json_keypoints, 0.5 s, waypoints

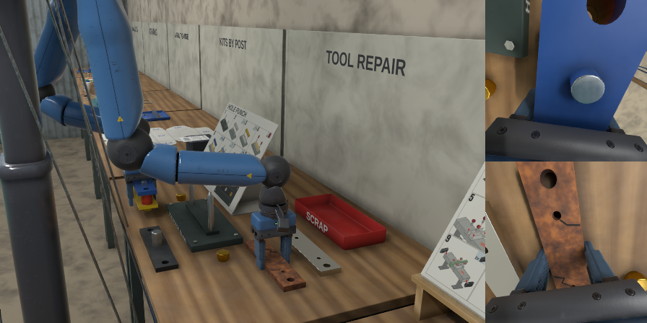R 405 -311 12, 0 0 -100, -100 2 0, 54. L 180 156 29, 0 0 -100, -100 0 0, 58. Base. Camera -29 -1217 569, 35 89 -29, 93 -37 0
{"right": {"points": [405.4, -310.6, 132.0, 442.3, -311.3, 12.0, 368.5, -310.2, 12.0]}, "left": {"points": [180.1, 156.3, 148.8, 141.0, 156.5, 28.8, 219.5, 156.2, 28.9]}, "base": [0.0, 0.0, 0.000]}

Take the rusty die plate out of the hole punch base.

{"right": {"points": [404.5, -310.4, 135.9, 450.3, -311.2, 15.9, 358.5, -309.9, 16.0]}, "left": {"points": [179.9, 155.4, 155.6, 146.0, 155.9, 35.5, 214.4, 155.5, 35.7]}}
